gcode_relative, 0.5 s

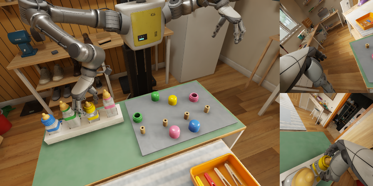R 511 -506 959, -1 0 -100, 41 -91 0, 55, tips 13 15 134, 26 86 135, 7 86 135, -11 44 71. L 530 242 1096, 0 0 -100, -96 -29 0, 104, tips 9 10 133, 25 -112 135, 7 -113 135, -11 -113 131. Base. Camera 1024 -445 1413, -70 26 -66, 42 90 -9

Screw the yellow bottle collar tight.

T1 G91 G1 X-0.1 Y-0.8 Z-0.1 A0.1 B0.2 C46.0 S50.6
T1 M100 (thumb) 0.3 2.7 0.3
T1 M100 (index) -1.0 -0.4 0.0
T1 M100 (middle) 0.0 -3.2 0.0
T2 G91 G1 X-0.4 Y-0.8 Z0.4
